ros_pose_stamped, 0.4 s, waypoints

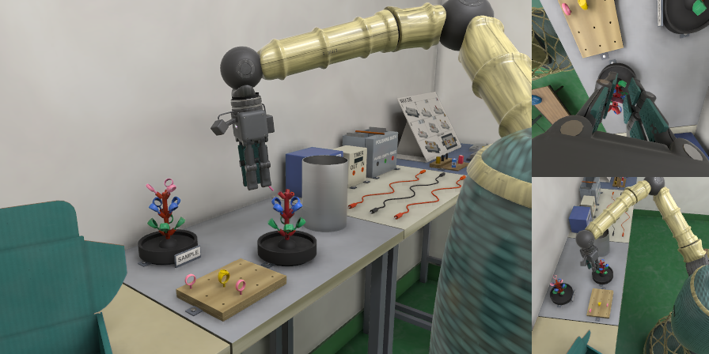R 663 -176 1014, -6 -8 -99, 86 -52 -1, 22. Camera 41 515 1261, 63 -73 -26, -76 -65 -2
pose: {position: {x: 0.6633, y: -0.1757, z: 1.0137}, orientation: {x: 0.870, y: 0.491, z: -0.046, w: 0.022}}
gripper: {position: 0.0216}

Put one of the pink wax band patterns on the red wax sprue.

pose: {position: {x: 0.6627, y: -0.1772, z: 1.0117}, orientation: {x: 0.870, y: 0.491, z: -0.048, w: 0.026}}
gripper: {position: 0.0199}
